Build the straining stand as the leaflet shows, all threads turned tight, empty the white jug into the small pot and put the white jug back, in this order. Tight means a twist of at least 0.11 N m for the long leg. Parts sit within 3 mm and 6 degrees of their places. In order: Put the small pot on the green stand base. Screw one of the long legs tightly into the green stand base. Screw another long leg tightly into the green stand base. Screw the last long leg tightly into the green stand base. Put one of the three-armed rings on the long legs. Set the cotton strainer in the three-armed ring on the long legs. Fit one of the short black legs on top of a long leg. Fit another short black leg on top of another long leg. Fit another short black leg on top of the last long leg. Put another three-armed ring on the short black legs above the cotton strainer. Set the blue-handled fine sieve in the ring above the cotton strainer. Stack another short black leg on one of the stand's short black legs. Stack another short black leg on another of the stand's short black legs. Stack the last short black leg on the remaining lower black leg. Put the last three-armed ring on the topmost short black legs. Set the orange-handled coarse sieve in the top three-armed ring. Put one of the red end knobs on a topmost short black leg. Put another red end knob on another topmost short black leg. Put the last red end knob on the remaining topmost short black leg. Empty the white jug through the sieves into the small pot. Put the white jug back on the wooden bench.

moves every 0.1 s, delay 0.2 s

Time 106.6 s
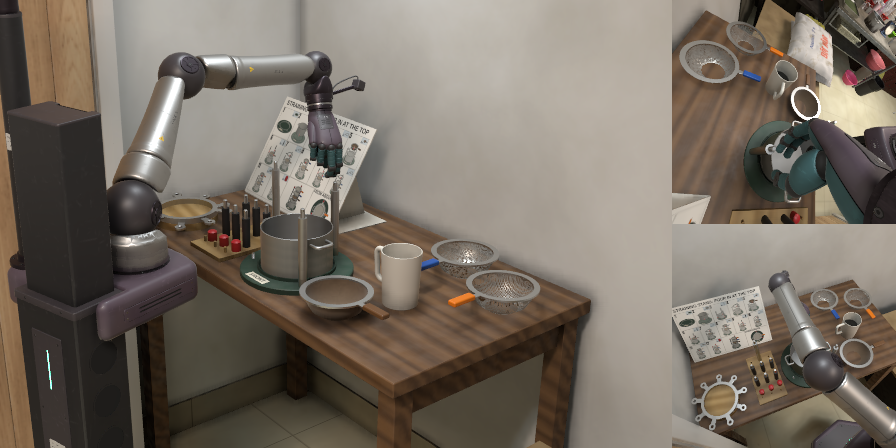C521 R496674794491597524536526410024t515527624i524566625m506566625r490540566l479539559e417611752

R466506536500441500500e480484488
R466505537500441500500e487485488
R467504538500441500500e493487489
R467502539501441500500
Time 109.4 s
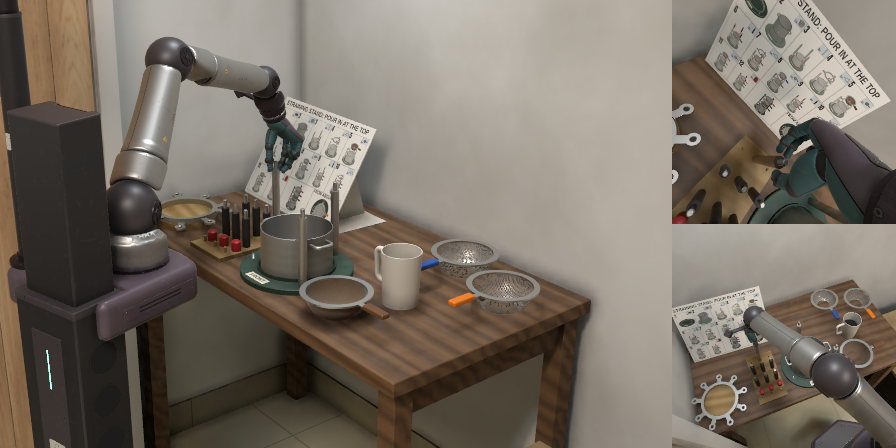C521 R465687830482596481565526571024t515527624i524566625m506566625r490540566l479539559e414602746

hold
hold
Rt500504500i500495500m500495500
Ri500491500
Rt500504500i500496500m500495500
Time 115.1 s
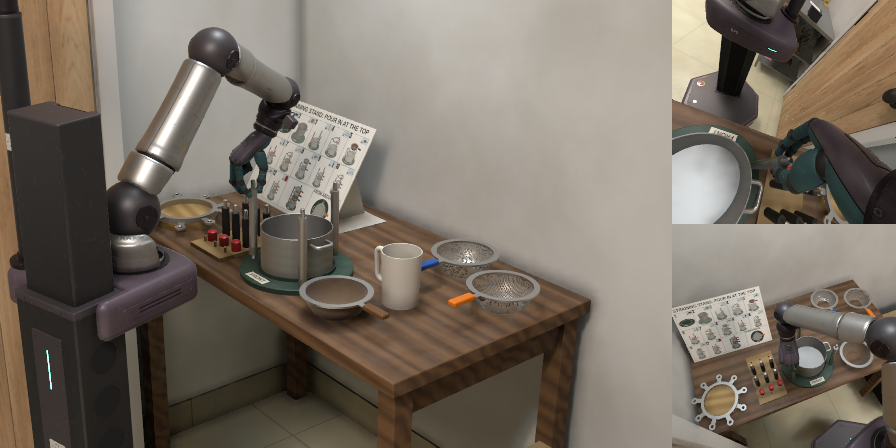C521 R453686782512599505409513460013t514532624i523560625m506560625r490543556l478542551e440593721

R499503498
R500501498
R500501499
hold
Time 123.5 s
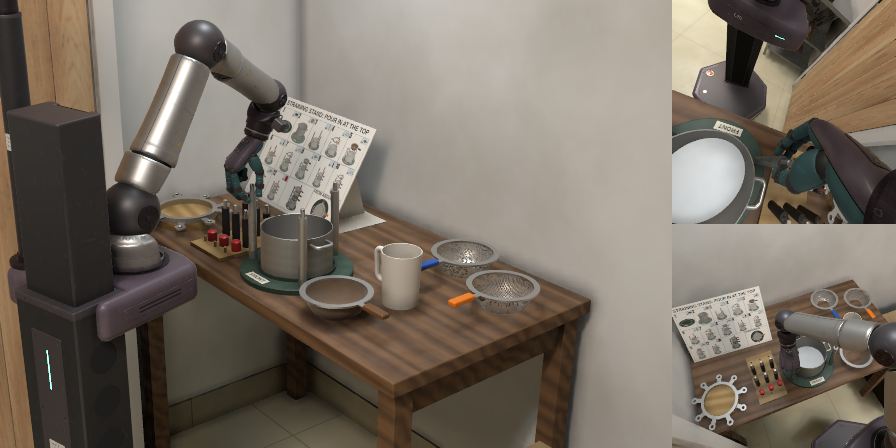C521 R452688782524597510412526461015t515530625i524561626m506561626r490540566l479539559e434589720

R499499502500553500500t501513496i499494498m500493497r500500497l501501498
R500499502500568500500t502512497m500493498l501500498
R501499502500574500500r500500497l500500498
R502499502501576500500
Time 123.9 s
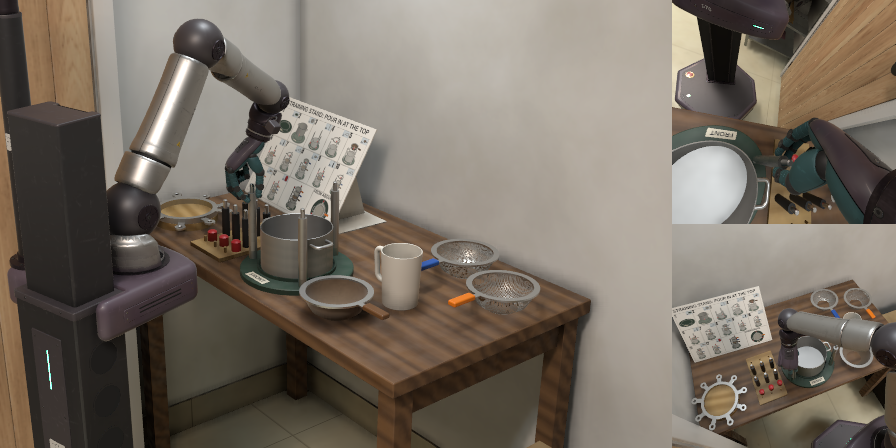C521 R452688782526597503404526487014t515532624i524560625m506561625r490540562l479540556e433588718

R502499502501576500500r500501497l500500498
R503499501500577500500
R503499500500576500500
R503499500500573499500r500501499l500501499
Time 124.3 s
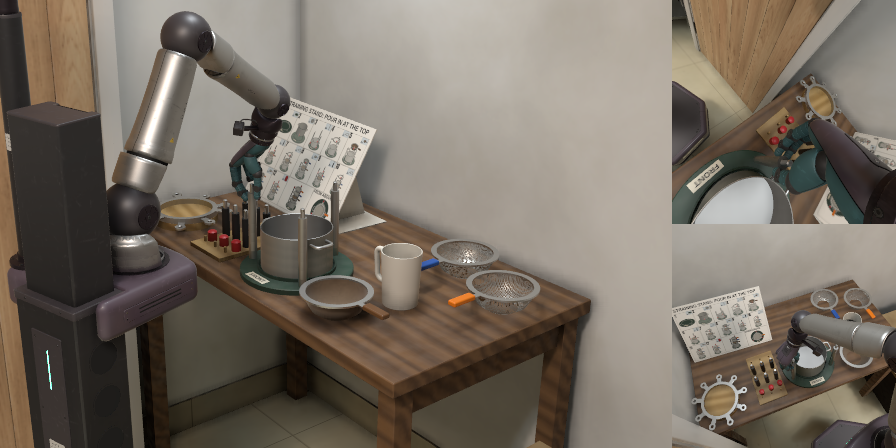C521 R452688782519597482428526565014t515531624i524560625m506561625r490540559l479540554e427583713

R503500499500569499500
R503500498501565499500e463495501
R503500498501563499500t502513496r500501499l500501499
R502499497500562499500
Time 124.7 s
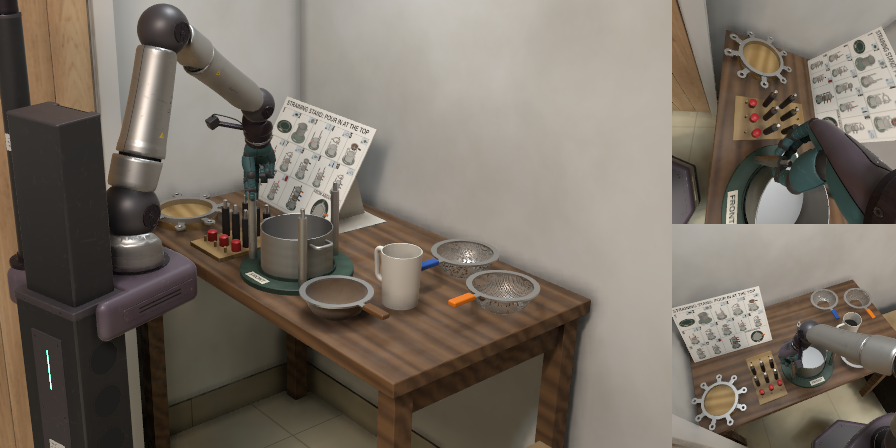C521 R453688782498596473503527596014t515531624i524560625m506561625r490541557l478540552e417580710

R502500497500561500500
R502500497499561500500
R502500496499565500500
R501500495499570499500
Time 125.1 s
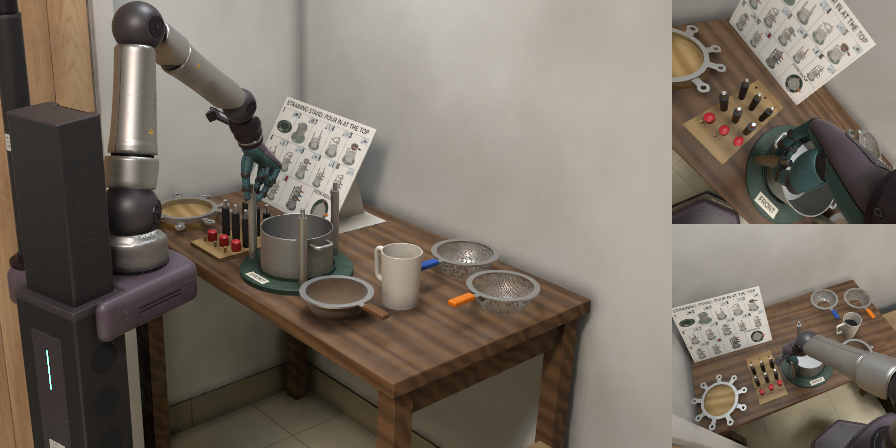C521 R453688782481596482567526570014t515532624i524560625m506561625r490542556l478541551e404579712

R500499495499575499500e457523537
R499499495499576499500
R499499495499577500500
R498499496499576500500
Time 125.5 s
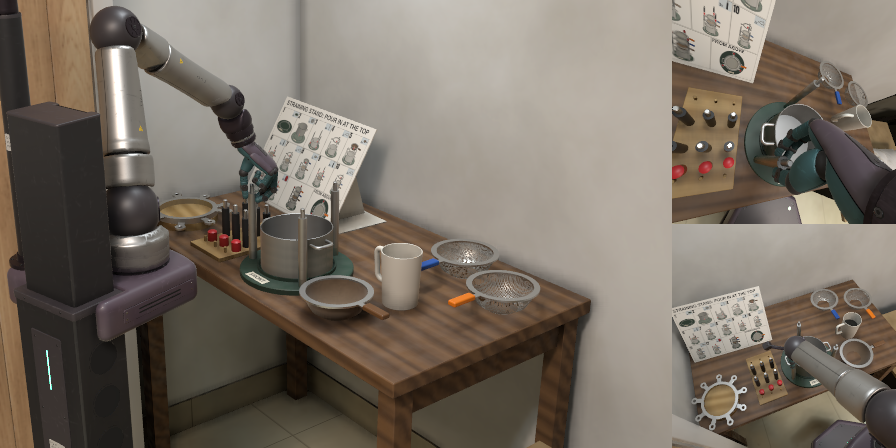C521 R453688782473596501596527501014t515531624i524559625m506561625r490542556l478541551e391584721

R497499496499576500500
R497500497499574501500
R498500498499554501500
R499499498499530501500
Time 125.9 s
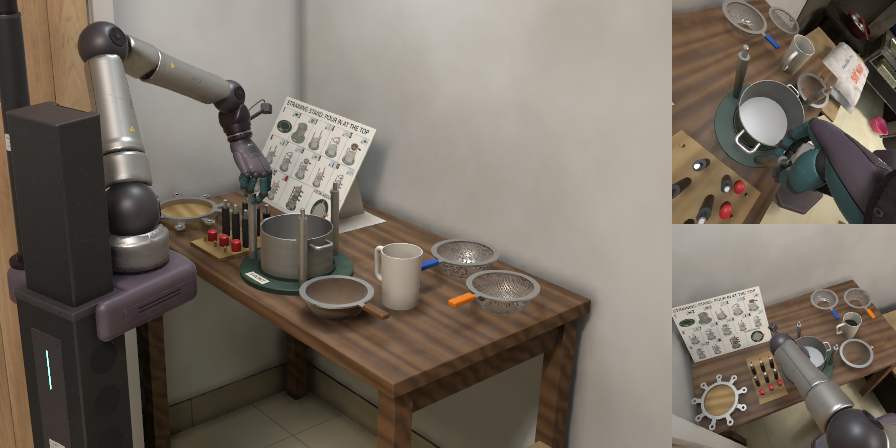C521 R453688782484596522562526426014t514532624i524559625m506561626r490542556l478541551e383594734

hold
hold
hold
Rt504513497i499495499r499501499
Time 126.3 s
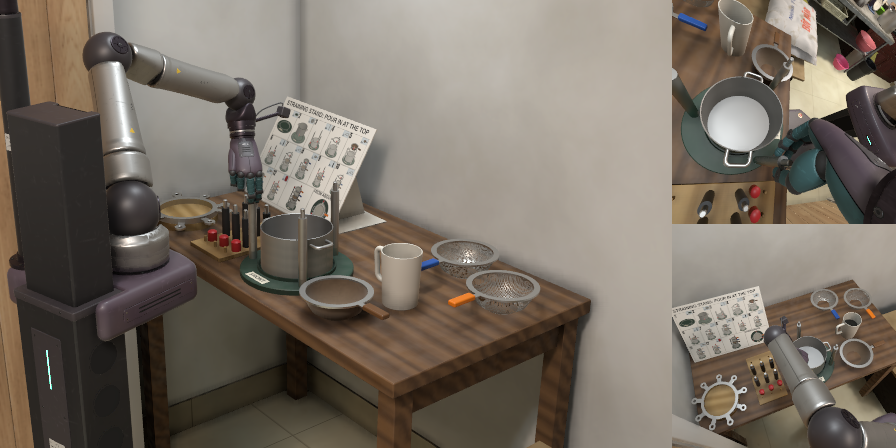C521 R453688782496597525521526406014t514532624i524559625m506561626r490542556l478541551e383599741

Rt502507498i499497499m500496498r500501500
Rt500501500i500499500m500499500r500499500
Rt499498500i500502500m500502500r500499500
Rt500496500i500504500m500505500
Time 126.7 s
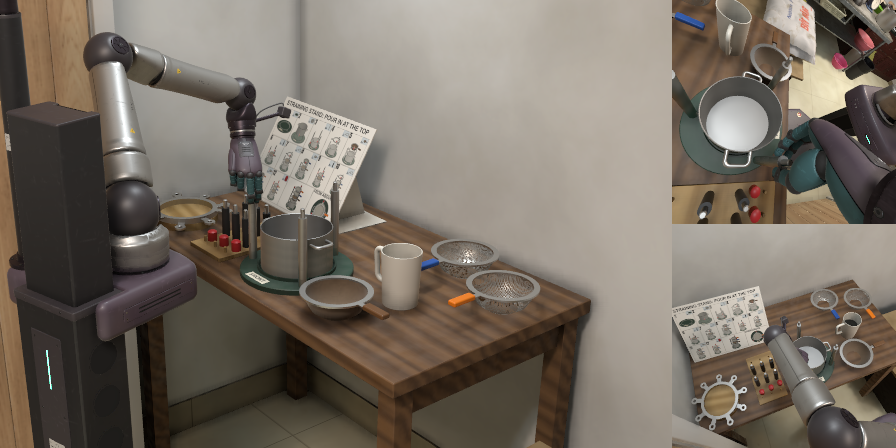C521 R453688782495597525520526405014t515532625i524560626m506561626r490543556l478541551e384599741

R500500499m500504500
hold
Rt500500499i500502500r500498503l501499504
Rt500501500r500499506l500499503
